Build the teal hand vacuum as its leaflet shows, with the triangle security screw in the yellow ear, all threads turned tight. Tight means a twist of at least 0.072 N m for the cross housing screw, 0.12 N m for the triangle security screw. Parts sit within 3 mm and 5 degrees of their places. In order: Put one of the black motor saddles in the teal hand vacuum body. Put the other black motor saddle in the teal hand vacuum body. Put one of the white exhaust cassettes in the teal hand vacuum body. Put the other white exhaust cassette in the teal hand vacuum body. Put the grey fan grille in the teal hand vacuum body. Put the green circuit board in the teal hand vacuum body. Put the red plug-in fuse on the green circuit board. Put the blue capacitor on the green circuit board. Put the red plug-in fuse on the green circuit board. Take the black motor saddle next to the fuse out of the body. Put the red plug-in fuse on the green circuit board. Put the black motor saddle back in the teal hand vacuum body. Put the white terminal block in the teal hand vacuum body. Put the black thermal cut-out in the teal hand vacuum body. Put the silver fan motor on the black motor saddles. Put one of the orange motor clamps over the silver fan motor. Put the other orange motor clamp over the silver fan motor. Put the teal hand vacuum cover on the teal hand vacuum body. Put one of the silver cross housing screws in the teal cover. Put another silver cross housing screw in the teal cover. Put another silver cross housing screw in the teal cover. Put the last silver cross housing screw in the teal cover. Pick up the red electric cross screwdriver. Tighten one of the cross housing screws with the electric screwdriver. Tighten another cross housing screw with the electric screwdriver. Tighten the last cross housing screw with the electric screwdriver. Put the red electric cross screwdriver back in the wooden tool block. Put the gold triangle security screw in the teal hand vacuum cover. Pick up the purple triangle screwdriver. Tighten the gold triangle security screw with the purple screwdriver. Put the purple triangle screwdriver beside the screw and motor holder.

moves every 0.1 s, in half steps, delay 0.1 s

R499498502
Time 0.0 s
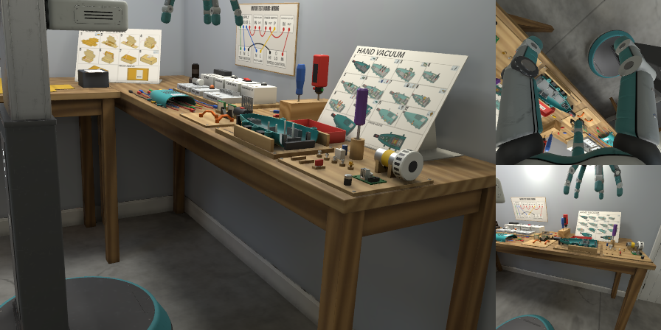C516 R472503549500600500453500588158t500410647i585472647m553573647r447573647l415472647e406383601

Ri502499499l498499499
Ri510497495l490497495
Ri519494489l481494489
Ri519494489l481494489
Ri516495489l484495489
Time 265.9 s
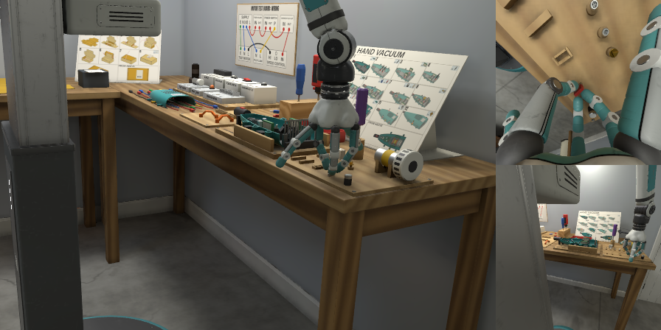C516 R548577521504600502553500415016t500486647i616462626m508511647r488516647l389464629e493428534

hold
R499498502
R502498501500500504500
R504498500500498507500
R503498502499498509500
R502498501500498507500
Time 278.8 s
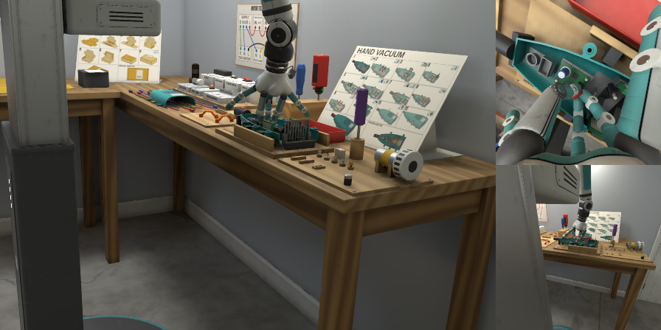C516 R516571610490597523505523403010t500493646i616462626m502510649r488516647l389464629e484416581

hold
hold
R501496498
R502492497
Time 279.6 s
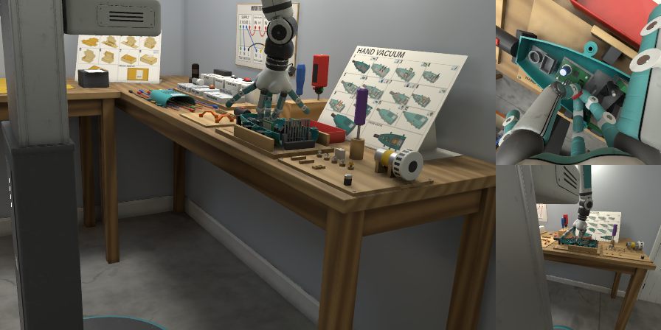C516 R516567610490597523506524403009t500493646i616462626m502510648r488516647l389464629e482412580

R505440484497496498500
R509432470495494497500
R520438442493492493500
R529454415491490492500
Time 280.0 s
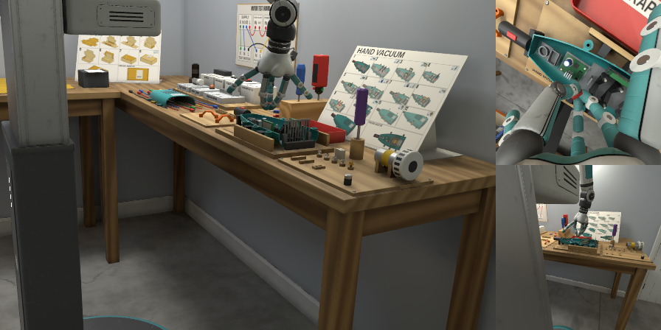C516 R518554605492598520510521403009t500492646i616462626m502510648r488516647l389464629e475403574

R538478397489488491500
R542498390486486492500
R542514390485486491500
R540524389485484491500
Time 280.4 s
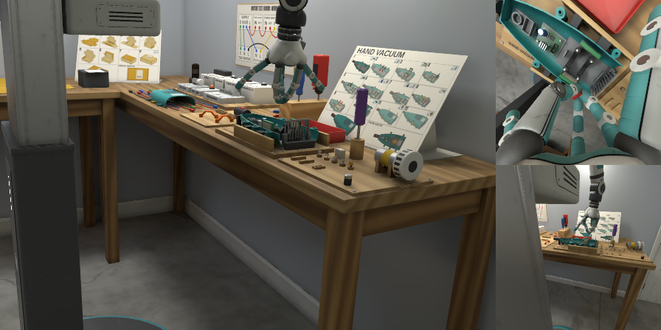C516 R526550582497599511520512403009t500493646i616462626m502510648r488516647l389464629e476402565

R539534390485484491500
R537540394485486491500
R536544400485486491500
R534546406486488492500
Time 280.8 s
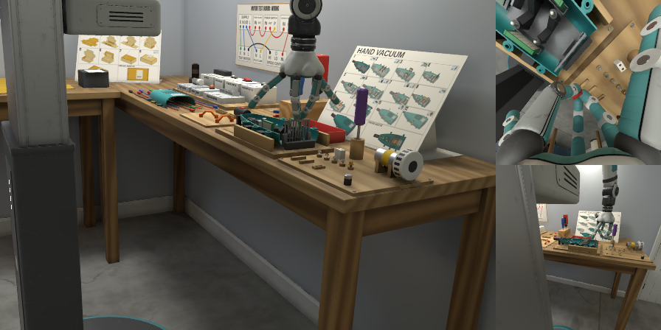C516 R535558559503600501531500405009t500493646i616462626m502510648r488516647l389464629e483408556

R529546419488490493500
R524546430490490494500
R520542444493492496500
R515538457495496497500
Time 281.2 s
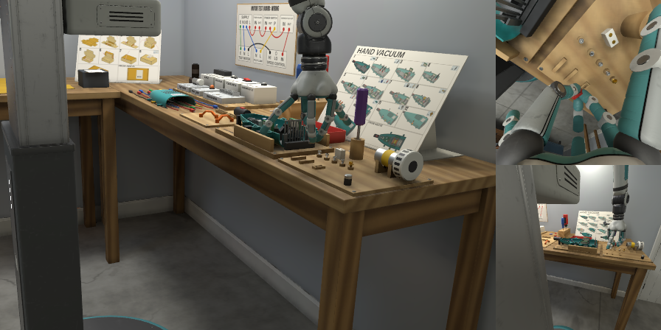C516 R541568542507600494539491408009t500493646i616462626m502510648r488516647l389464629e489417549

R511532471495498497500
R505524484497498498500
R500512493
R499502497
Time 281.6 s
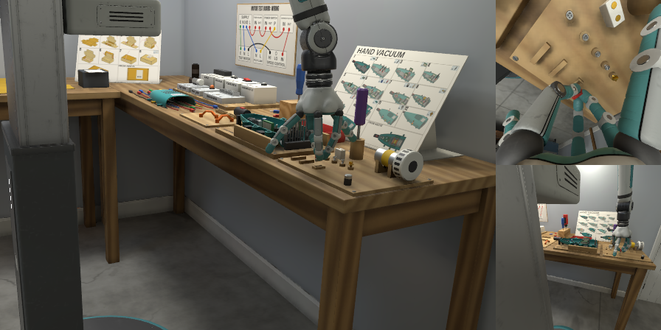C516 R544575536509599492540489409009t500492646i616462625m502510648r488516647l389464629e492422547

Rt500499501m505496497
Rt500499502i500501500m509496499
Rt500499502m512495498
Rm507492497
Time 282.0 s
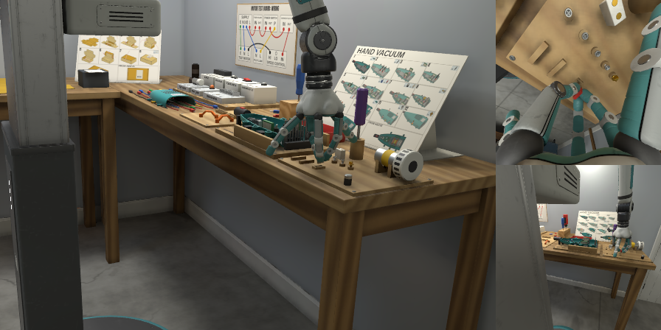C516 R544575536509599492540489409012t500490648i616462625m509508648r488516647l389464629e492422547

R497500501t500503499i502500498m500493496
Rt500504497m490495496
hold
R497500501t500501498i500499499m489504501
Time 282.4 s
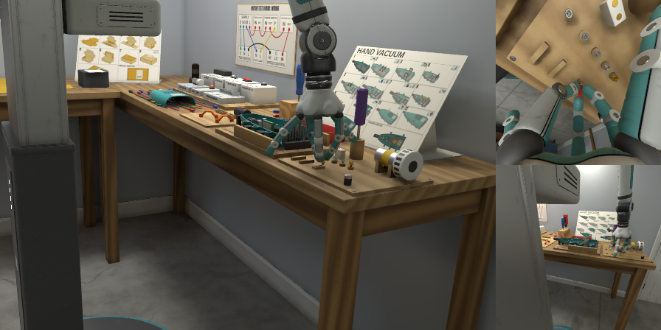C516 R544575536509599492540489409012t500491648i617463625m512504646r488516647l389464629e492422547

Rt500503498i500498500m485505500
Rt500504496m483503498
R498498499499504502500t500505497i500497499m485500496
R498498499501514506500t500502499i497498502m497497498
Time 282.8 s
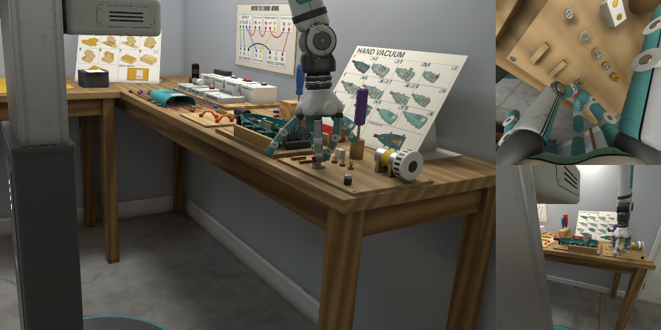C516 R544575536509599492540489409010t500494645i617462624m498510647r487517647l389464629e492422547

R500498500504524509500t500499502i496500504m505497500
R500500500504522509500t500498502i496503504m508498500
Ri497506504m508498501r502499499
Rt500499500i499504502m505499500
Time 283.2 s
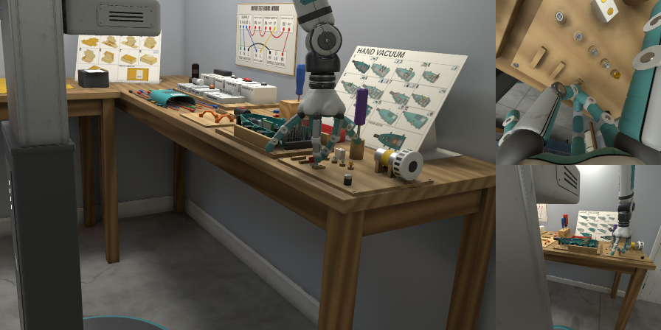C516 R544575536503600493527493404008t500493646i614461627m501507646r487517647l389464629e493423546

Ri498502502
hold
hold
R500496500t500495500i500499500m504504500r504494499l499500500
R503492499t500491500m506507500r502497499
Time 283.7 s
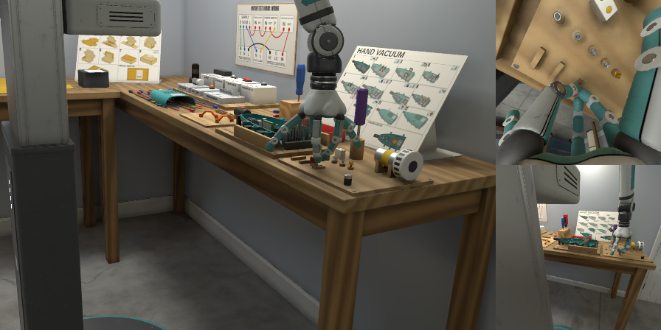C516 R544575536502600493527493404009t500492646i612464629m504507646r488516647l389464629e493423546

R504486500m506507500r501498499l499500500
R503480499501502498500r500501500
R496484500503510499500
R488492497506520501500
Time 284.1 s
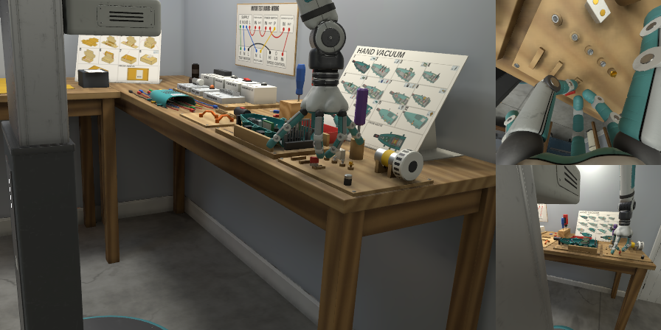C516 R545572536503600493526493404018t500483646i613463629m510513646r490514646l387463629e492421546

R484496495506524501500
R484496495506524501500
R485496498506524501500
R487496499506522501500
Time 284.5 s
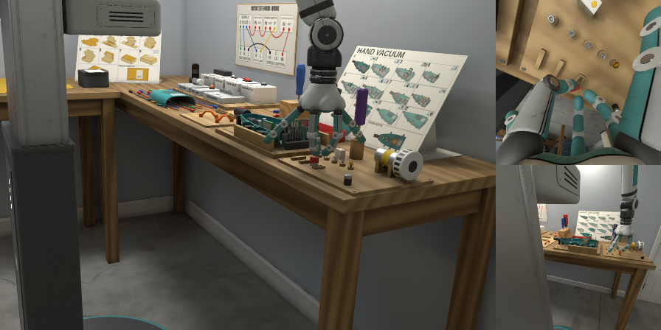C516 R542572536501600498508498400019t500483646i613463629m510514646r490514646l387463629e491420544

R491496499503514502500
hold
R498498499
hold
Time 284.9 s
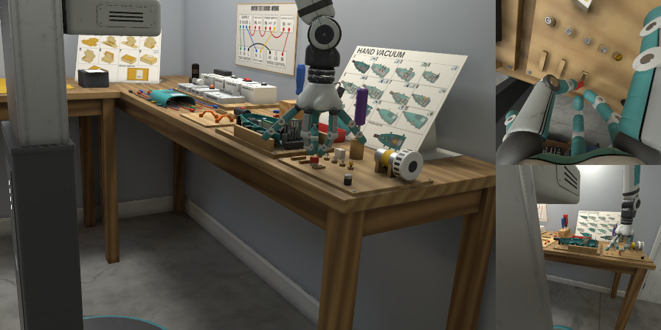C516 R541571536499600500500500400019t500483646i613463629m510514646r490514646l387463629e491420543

hold
R497508498501502498500
R498518496501504498500
R499518497
R498512499
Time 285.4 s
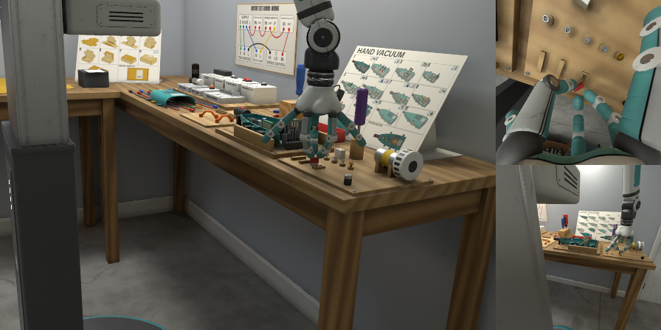C516 R541574535500600500498500400019t500483646i613463629m510514646r490514646l387463629e492422543

R497508501
R497504501
hold
hold
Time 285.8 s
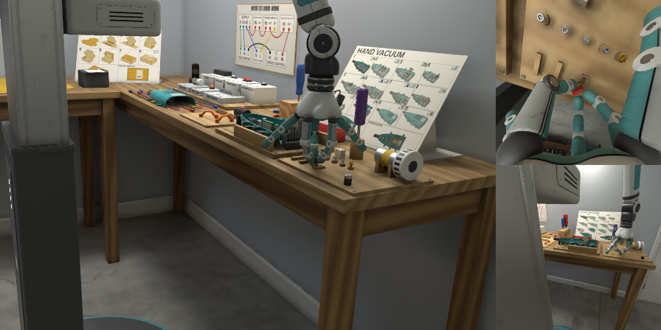C516 R540576535500600500498500400019t500483646i613463629m510514646r490514646l387463629e492423543

Rt500501500m499499500r501499500
Rt500504500m497497500r502496500
hold
Rt500504500m497496500r503496500
Rt500504500m497496500r503496500
Rt500504500m497496500r503496500
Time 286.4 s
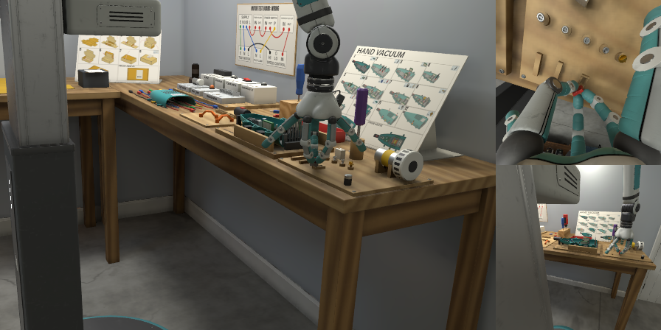C516 R540576535500600500498500400010t500487646i613463629m508511647r492511647l387463629e492423543

Rt500504500m497496500r503496500
Rt500499500m496495500r504495500
Rt500503498i499500501m498497497r503497497l501500501
Rt500506496i497501503m496495495r504495495l503501503
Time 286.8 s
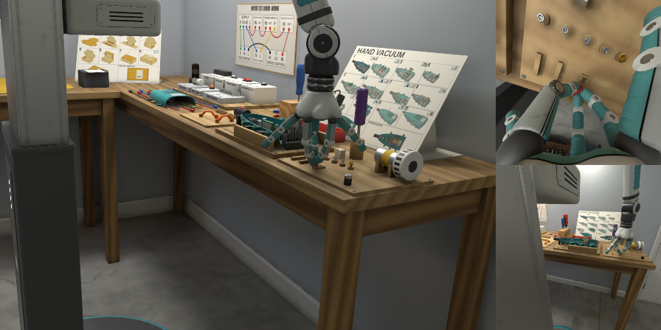C516 R541576535500600500498500400006t500488647i613463629m507508648r493508648l387463629e492423543

Rt500510495i494502505m495494494r506494494l506502505
Rt500509495i494502505l507502506
Ri494502505l506502505
Ri494502505l506502505
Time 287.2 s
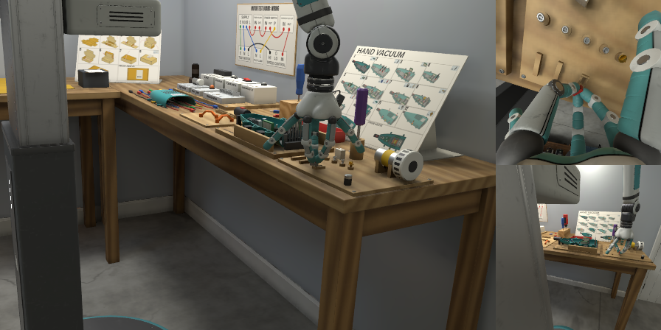C516 R540576535500600500498500400004t500490646i607465634m506508646r494508647l393465634e492423543

Ri494502505l506502505
R497494501i494502504m494494495l506502504
R497478501i494502504
R497456501i494502504
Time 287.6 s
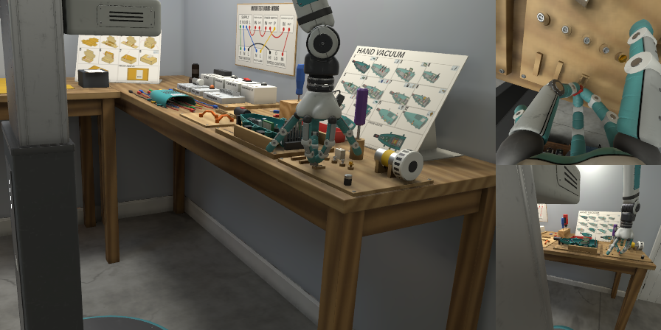C516 R540575535500600500498500400004t500490646i601467639m506508646r494508647l400468640e492422543

R497436505i493502504l504501502
R493424515502496501500i493502504l505502503
R483426546505490503500
R472438577507486504500i496502502l505502503
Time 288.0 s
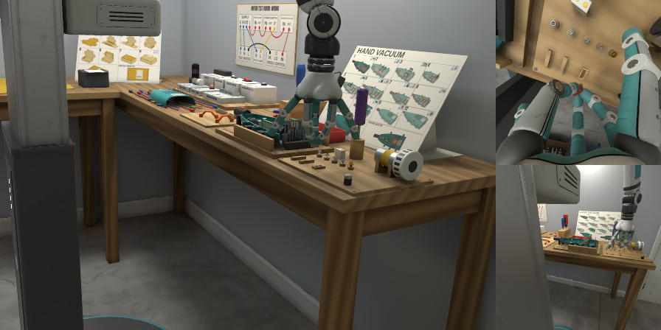C516 R540561538500600501500501400004t500490646i593469643m506508646r494508647l404469642e484411546

R464454600510482504500
R462470611511480505500
R460484614513478506500
R459492616514476504500
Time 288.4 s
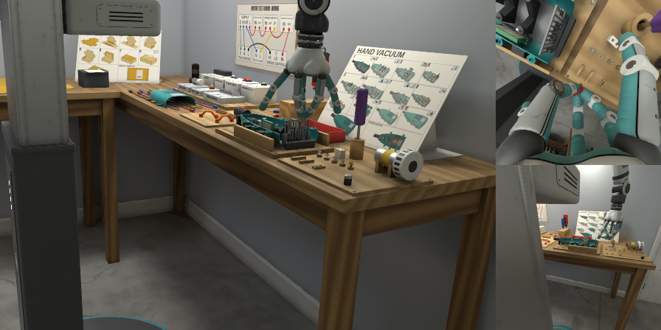C516 R532552560496600508514508401004t500490646i590471645m506508646r494508647l408470644e479404556

R459502616514476504500
R460508614514476504500
R461518610515478502500
R465524603515480502500
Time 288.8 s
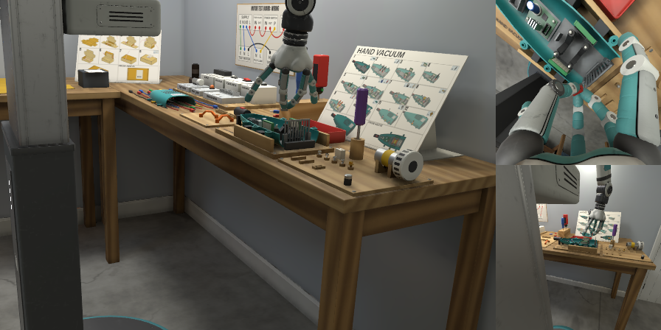C516 R523553586491598516531518407004t500490646i590471645m506508646r494508647l408470644e478404568

R469530589513482501500
R474536576511486502500
R480540558507490500500
R486540541507492500500
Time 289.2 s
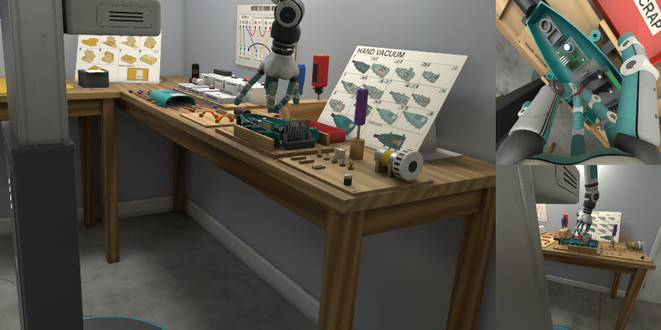C516 R517560605488597522542525413004t500490646i590471645m506508646r494508647l408470644e481410577

R491536523
R495530509503496499500
R497516501
hold
